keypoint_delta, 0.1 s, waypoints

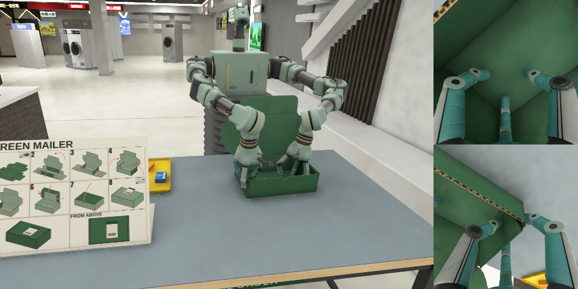R 117 493 862, 4 98 20, -98 8 -19, 43, tips 0 -16 151, 31 19 147, -30 18 147. L 299 531 947, -20 98 -1, -98 -20 -7, 64, tips 0 42 146, 32 -21 146, -33 -20 146. Base. Camera 553, 1 39 92, 100 -2 0

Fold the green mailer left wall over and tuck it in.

R495502494481502492515498500t500510496i495497500m504497500 L503517503475493498519505500t500500500i516498502m486487502 B500500500
